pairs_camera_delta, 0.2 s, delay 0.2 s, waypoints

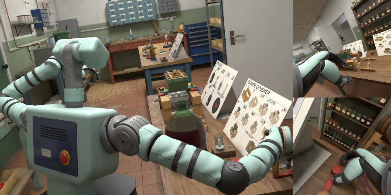R 549 248 1104, 11 78 61, 99 -16 2, 46, tips 13 10 104, 20 69 105, 5 69 105. L -256 -83 1476, 63 74 24, -54 64 -55, 36, tips 13 -15 104, 20 -63 105, 5 -64 106. Base. Camera 1409, -15 -95 -27

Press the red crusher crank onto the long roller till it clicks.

R: position x=+2 y=+15 z=+7 rotation rx=+0.2 ry=-0.9 rz=+0.0 grip=+1 thumb thumb_x=+0 thumb_y=+0 thumb_z=+0 index index_x=+0 index_y=+0 index_z=+0 middle middle_x=+0 middle_y=+0 middle_z=+0 | L: position x=+0 y=+0 z=+0 rotation rx=-0.1 ry=+0.0 rz=-0.4 grip=-1 thumb thumb_x=+0 thumb_y=+1 thumb_z=+0 index index_x=+0 index_y=+0 index_z=+0 | base forward=+0 left=+0 turn_left=+0.0
